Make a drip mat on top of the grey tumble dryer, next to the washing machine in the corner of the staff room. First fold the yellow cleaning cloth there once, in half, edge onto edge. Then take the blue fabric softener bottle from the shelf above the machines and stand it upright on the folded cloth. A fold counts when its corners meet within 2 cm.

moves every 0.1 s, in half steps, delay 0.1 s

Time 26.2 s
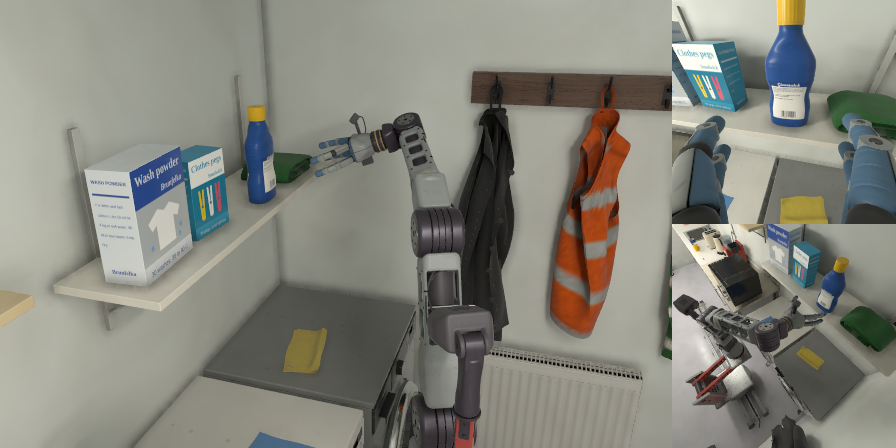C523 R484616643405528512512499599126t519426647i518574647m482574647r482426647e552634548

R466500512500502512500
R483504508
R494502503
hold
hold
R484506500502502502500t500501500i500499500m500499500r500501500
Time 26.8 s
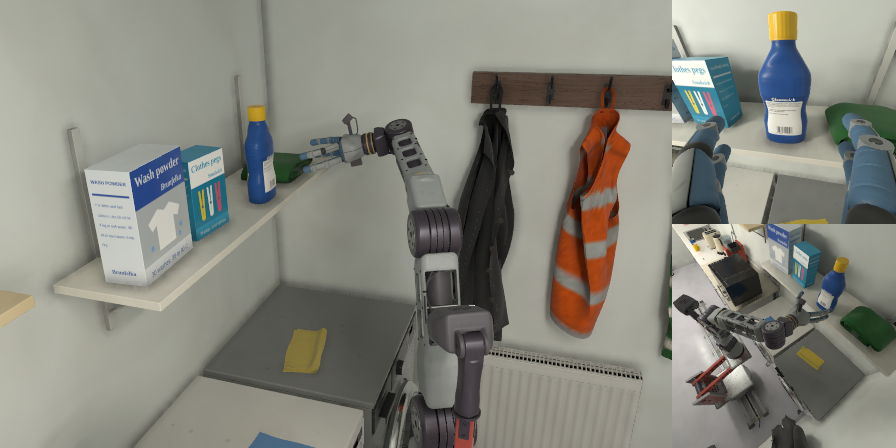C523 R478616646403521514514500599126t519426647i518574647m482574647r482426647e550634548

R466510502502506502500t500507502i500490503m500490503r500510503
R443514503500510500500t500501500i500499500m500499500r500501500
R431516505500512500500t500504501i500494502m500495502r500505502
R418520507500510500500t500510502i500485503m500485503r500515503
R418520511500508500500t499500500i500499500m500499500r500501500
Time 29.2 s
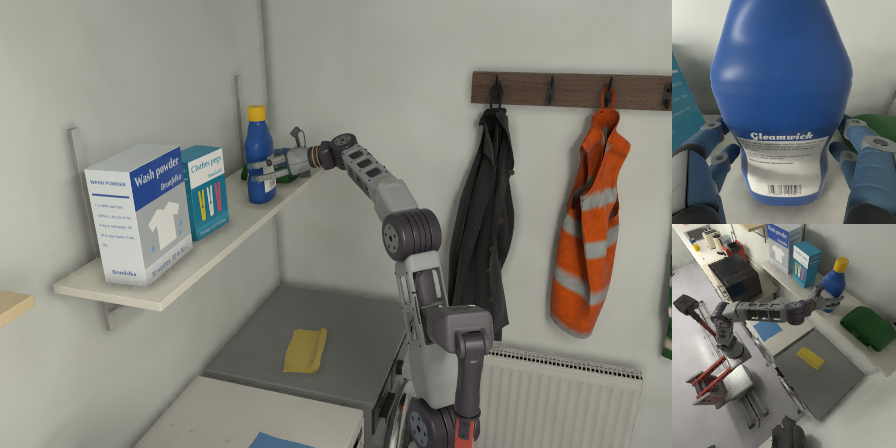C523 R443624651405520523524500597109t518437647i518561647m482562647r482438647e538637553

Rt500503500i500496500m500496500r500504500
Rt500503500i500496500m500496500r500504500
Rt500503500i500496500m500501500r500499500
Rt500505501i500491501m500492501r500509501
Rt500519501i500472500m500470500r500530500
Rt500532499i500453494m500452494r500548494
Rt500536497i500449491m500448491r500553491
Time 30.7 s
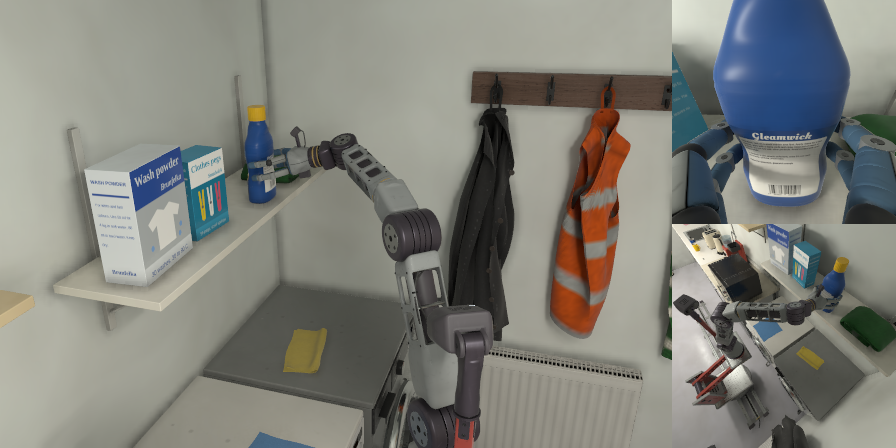C523 R443624651405520523524500597093t518445647i518553647m482554647r482446647e538637553

R555462483
R575474480
R592486478500502500500
R604494473
R604506475500502500500
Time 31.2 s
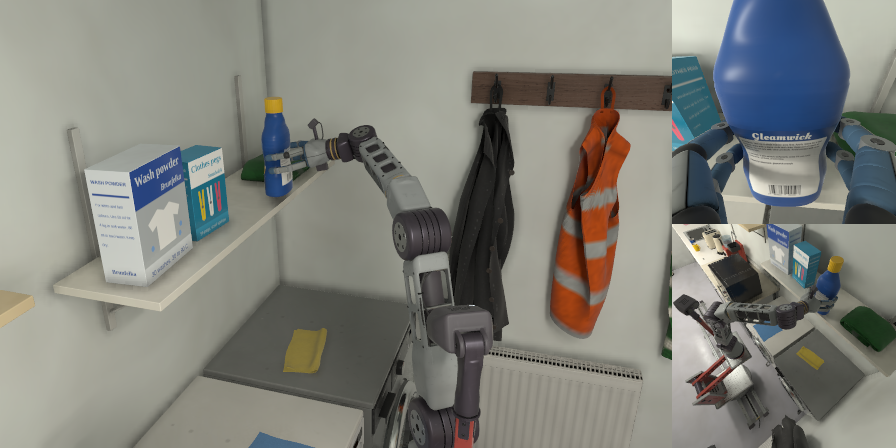C523 R458618648405520524524500597093t518445647i518553647m482554647r482446647e544634547

R597528482
R584554493
R558582506500502500500
R534598517
R515606522
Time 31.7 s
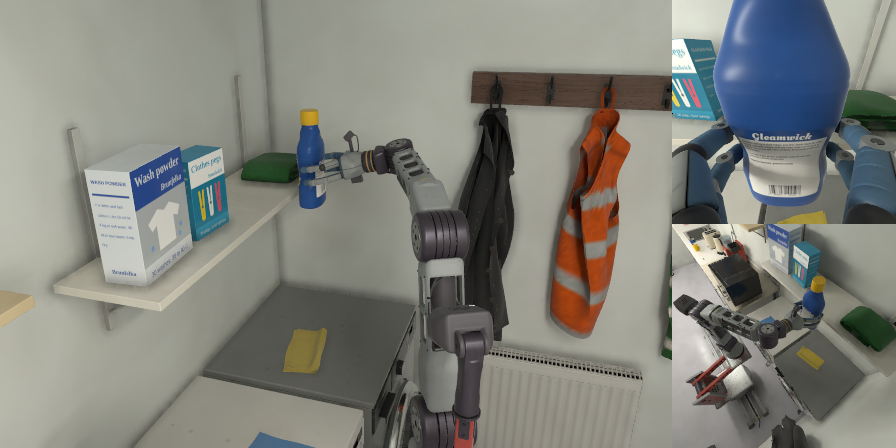C523 R481628645405520525526500597093t518445647i518553647m482554647r482446647e551631536

R511606526
R507606521
R506606519
R504606519
R504606519
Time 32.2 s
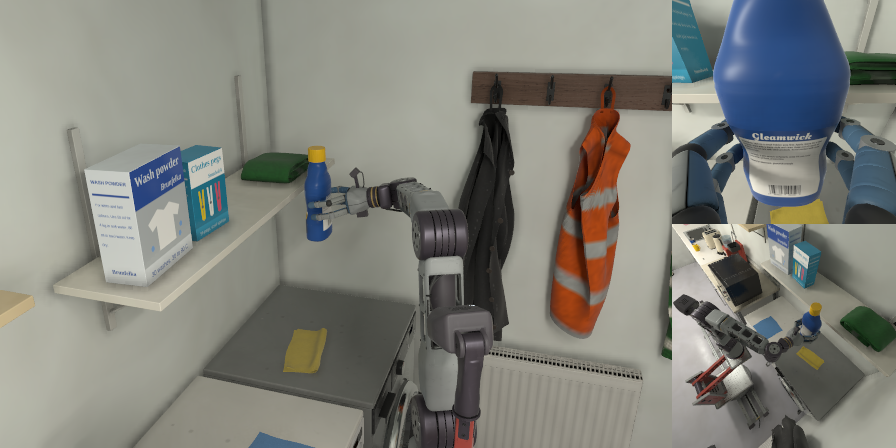C523 R483659651405520526526500597093t518445647i518553647m482554647r482446647e552632543

R502606516500502500500
R500606516
R498606514
R496606516
R492604515
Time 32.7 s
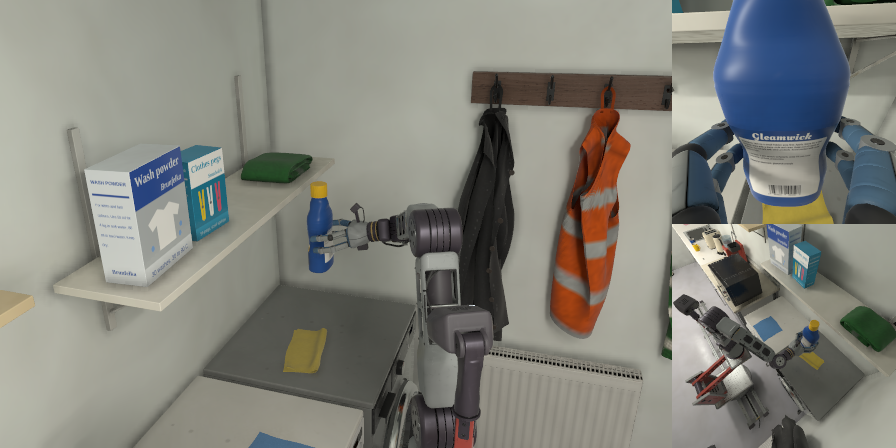C523 R483684655406520527527500596093t518445647i518553647m482554647r482446647e551635552

R487604519
R481604520
R475602519
R469600520
R465598522
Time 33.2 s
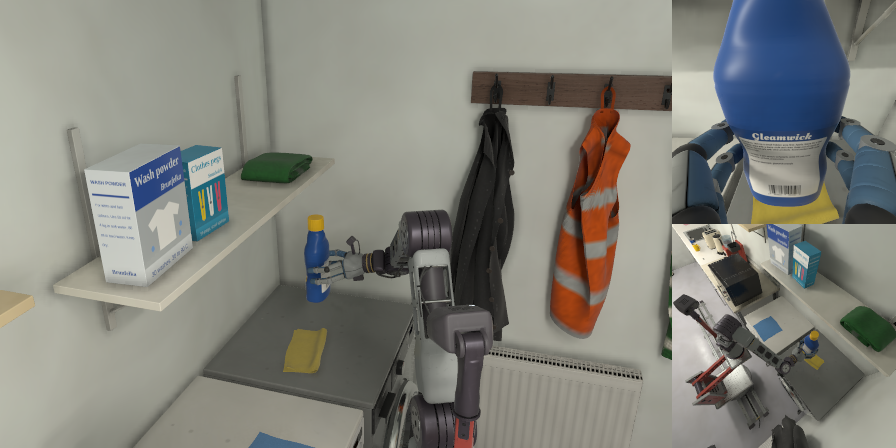C523 R479712660406520527527500596093t518445647i518553647m482554647r482446647e548643568

R461598521
R461596521
R461596521
R465594522
R472584516
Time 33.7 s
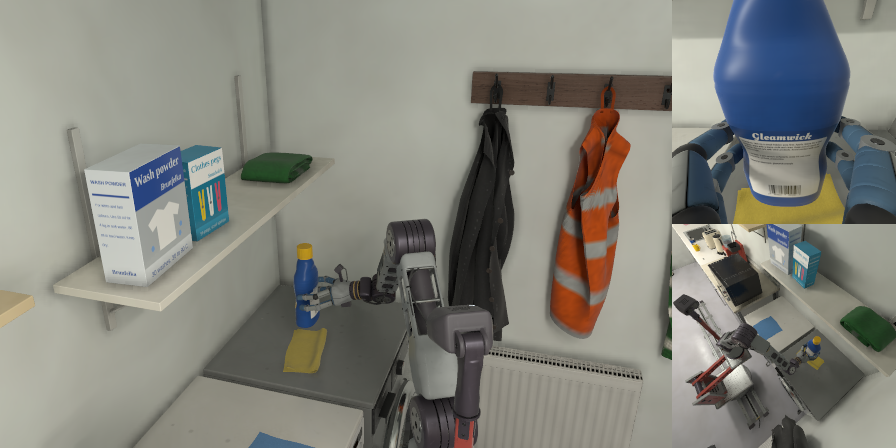C523 R469738666406520527527500596093t518445647i518553647m482554647r482446647e541656585

R480574512
R489564507
R492560503
R496548501
R498534500
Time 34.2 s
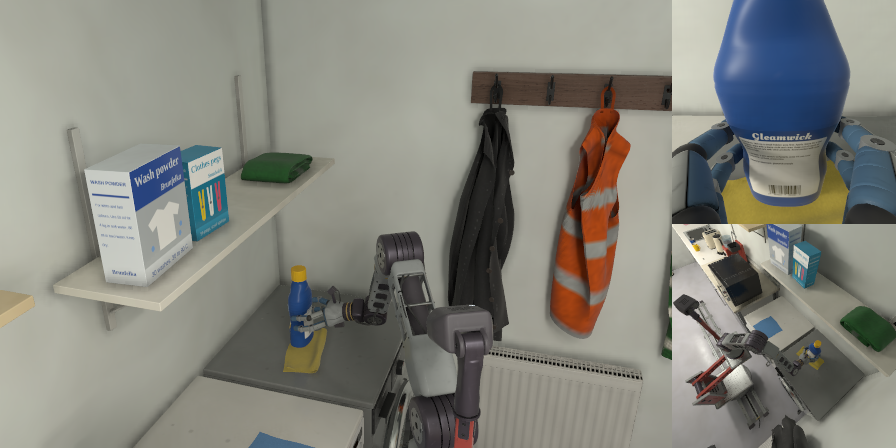C523 R464758669406520527527500596093t518445647i518553647m482554647r482446647e536669597

R502516498i499451491m499450491r499549491
hold
R502496500
hold
hold
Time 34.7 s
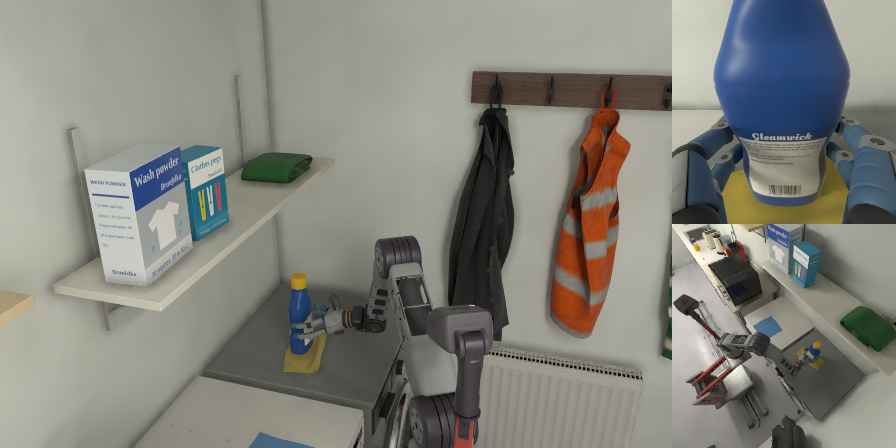C523 R464763669406520527527500596093t518445647i518553647m482554647r482446647e535673599

R500500500
R500504500
R500508498
R502508498
R502510500
R502508500
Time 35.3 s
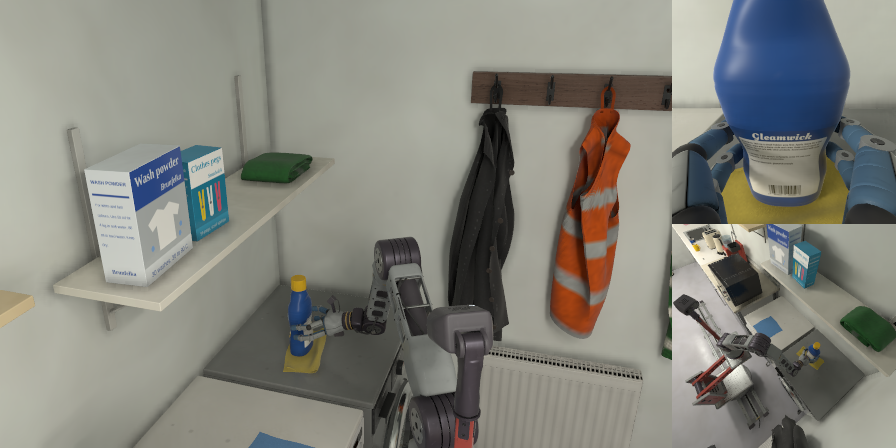C523 R464766669406521527527500596093t518445647i518553647m482554647r482446647e535674600

R500506500
R500496500
hold
hold
hold
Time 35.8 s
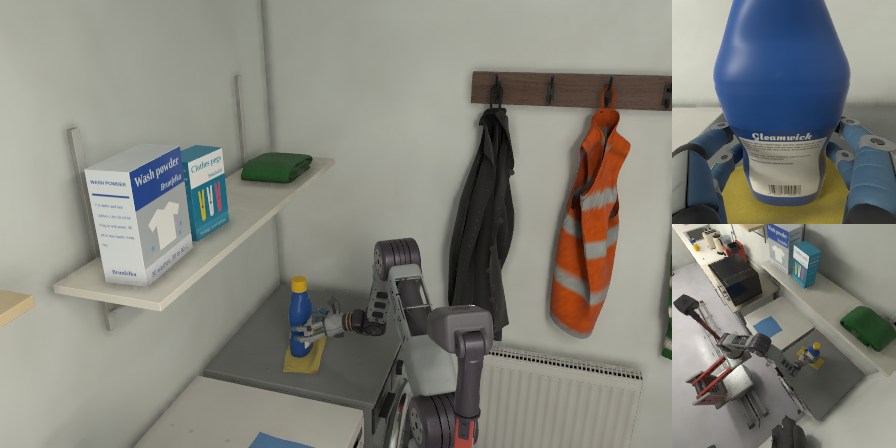C523 R464766669406520527527500596093t518445647i518553647m482554647r482446647e535675600

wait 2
R500500500t501530499i499455493m499454493r499545493
Rt500513501i500479500m500479500r500521500
Rt499500500i500500501m500500501r500500501
Rt499500500i500501500m500501500r500499500
Rt500501500
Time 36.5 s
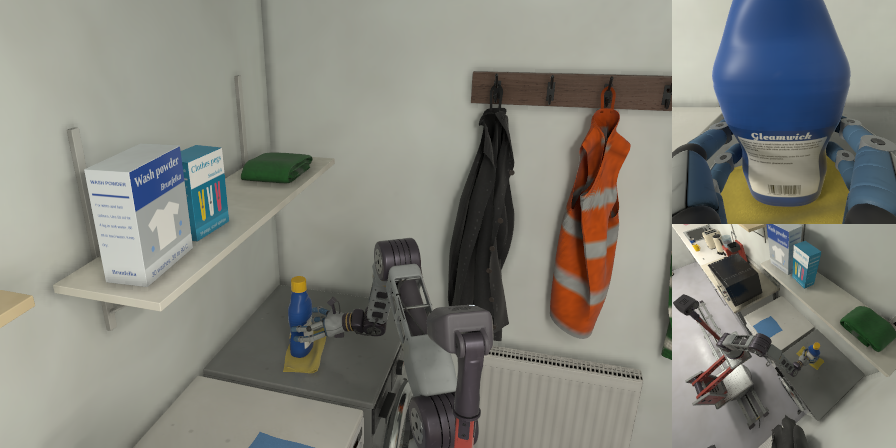C523 R464766669406520527527500596097t518442647i518556647m482557647r482443647e535675601

Rt501501500i500499500m500499500r500501500
Rt501500500i500499500m500500501r500500501
Rt501495500i500503500m500504500r500496500
Rt500492500i500508500m500509500r500491500
Rt500489499i500513499m500511499r500488499
Rt500491500i500512500m500511500r500488500
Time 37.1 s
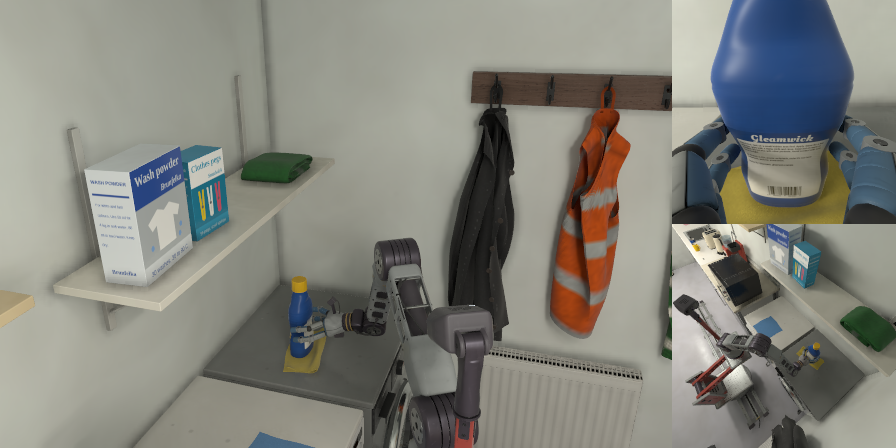C523 R464766669406520527527500596112t518434647i518563647m482565647r482436647e535675600

Rm500507500r500493500
Rm500502500r500498500
Rr500501500
hold
R511496495
R525492491
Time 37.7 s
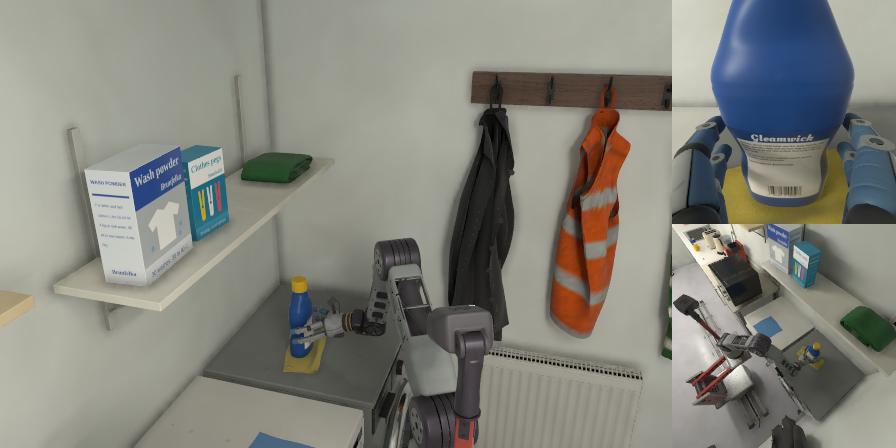C523 R464766669406520527527500596126t518427647i518573647m482572647r482427647e535675600

R546484488
R559480483
R569472481498500498500
R571466479499500496500
R569452481497500490500
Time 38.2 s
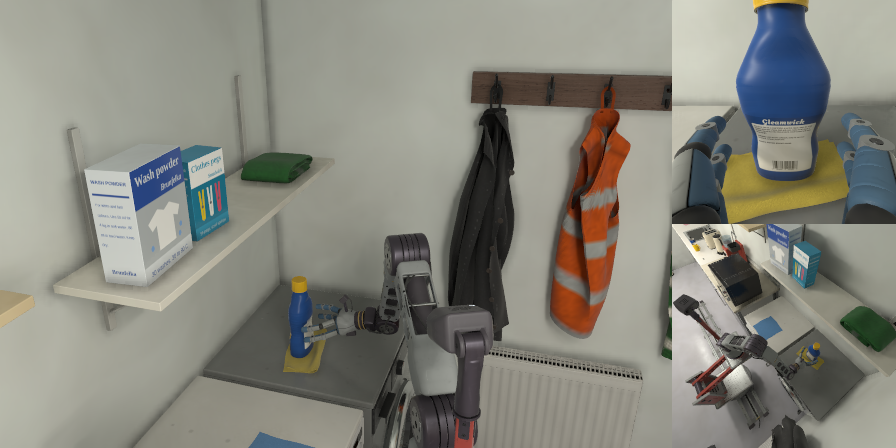C523 R476762666406521527528500596126t518427647i518573647m482572647r482427647e542670598

R565440480494500481500
R559434483493498479500
R550440486493498479500
R538454491496500483500
R525466491498500488500
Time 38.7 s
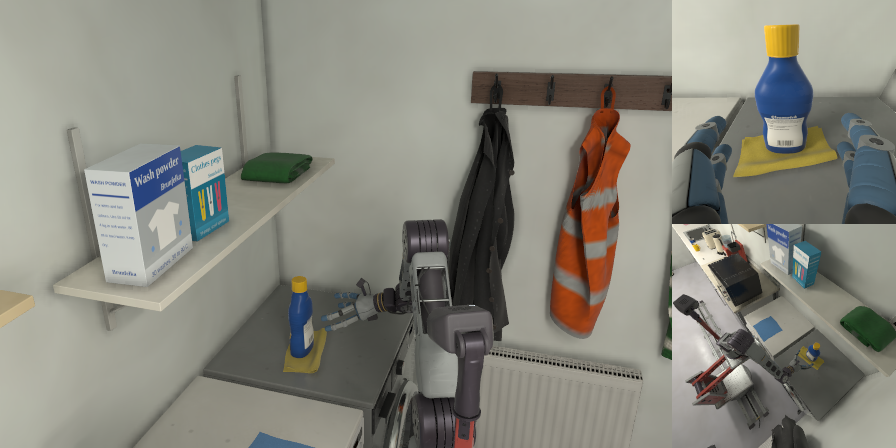C523 R492749661410535525527500596126t518427647i518573647m482572647r482427647e551654584

R515482496497500494500
hold
hold
hold
hold
hold
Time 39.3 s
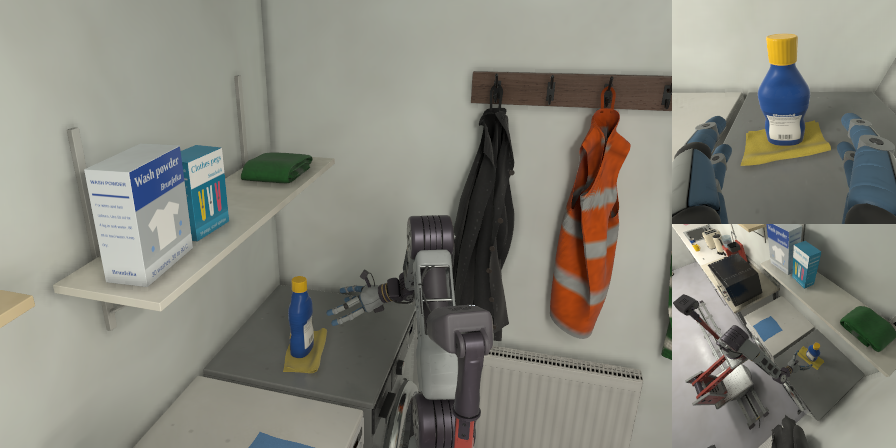C523 R495744660412540525527500596126t518427647i518573647m482572647r482427647e553650579

hold
hold
hold
hold
hold
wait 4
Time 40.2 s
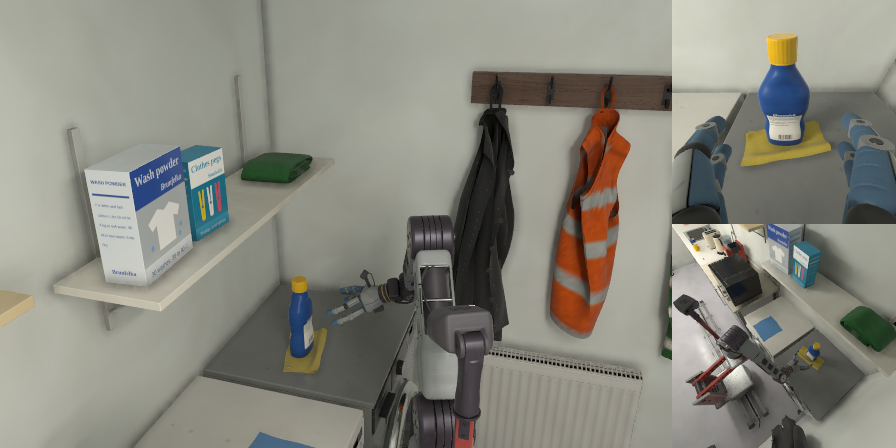C523 R495744660412540525527500596126t518427647i518573647m482572647r482427647e553650579

hold
hold
hold
hold
hold
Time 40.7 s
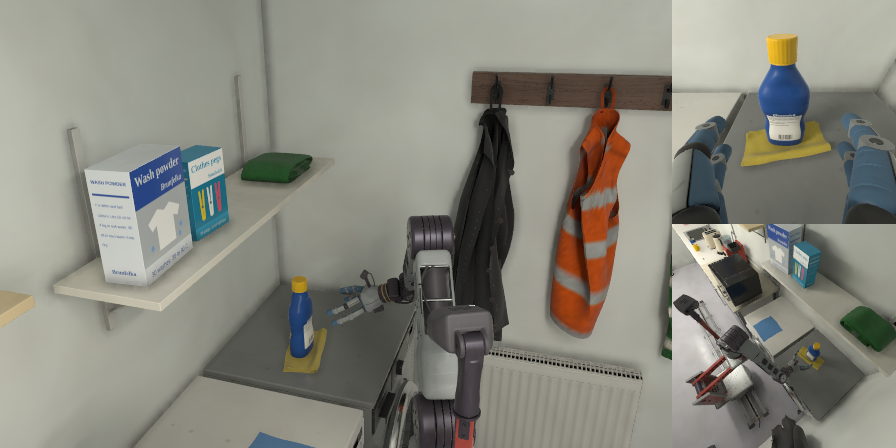C523 R495744660412540525527500596126t518427647i518573647m482572647r482427647e553650579

done
